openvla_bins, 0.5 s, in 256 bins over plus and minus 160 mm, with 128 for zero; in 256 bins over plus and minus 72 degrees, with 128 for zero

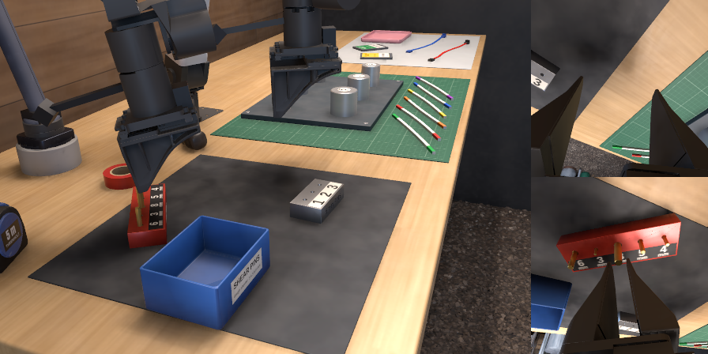R -164 6 682, 20 88 42, -18 -39 90, 16. L 18 -116 817, 6 92 39, -1 -39 92, 75. Camera 1190, -3 -91 -41

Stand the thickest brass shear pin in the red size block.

119 89 109 128 128 127 202 128 128 128 128 128 128 255
